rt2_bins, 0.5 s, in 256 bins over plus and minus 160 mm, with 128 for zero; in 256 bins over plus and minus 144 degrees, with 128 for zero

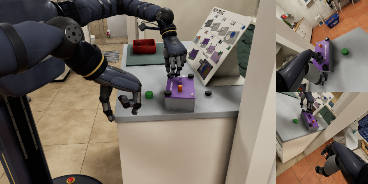R 452 -107 1006, 0 0 -100, 69 72 0, 27, tips 15 17 124, 15 75 125, 6 43 74, -10 41 66, -21 39 59. L 472 301 955, 0 0 -100, -62 79 0, 40, tips 15 -19 124, 24 -74 126, 6 -74 125, -10 -41 66, -22 -39 59. Base. Camera 656 -509 1286, -34 83 -45, 93 36 -4

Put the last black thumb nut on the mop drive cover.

0 128 128 128 128 128 128 184 128 128 128 128 128 128 128 128 128 128 128 128 128 128 128 187 121 149 128 128 138 150 128 128 128 128 128 128 128 128 128 128 128 128 128 128 128 128 128 128
